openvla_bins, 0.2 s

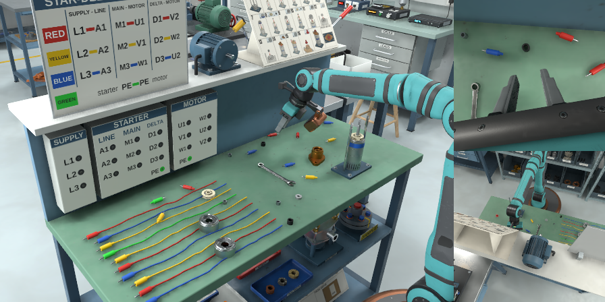R 206 -92 1639, -37 68 63, 52 -41 75, 35. Base. Camera 811, 2 -87 -48

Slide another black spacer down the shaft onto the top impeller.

109 137 145 128 125 128 81 128 128 128
